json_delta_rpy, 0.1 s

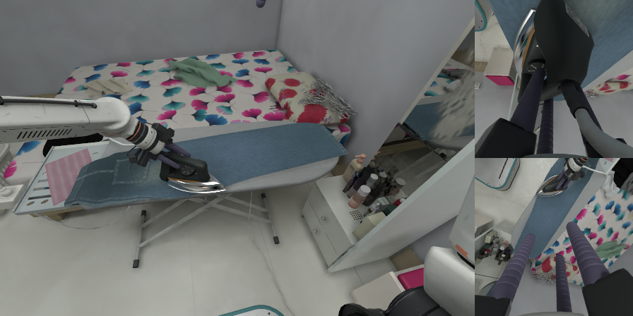R 612 -148 1228, 13 22 -97, 11 97 23, 62. L 647 63 780, 7 -56 -83, 95 29 -11, 45. Camera 133 -18 1305, 66 -15 -74, -22 -98 0

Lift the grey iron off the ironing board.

{"left": {"position": {"x": 1.2, "y": 0.9, "z": 5.5}, "grip": 0.31}}
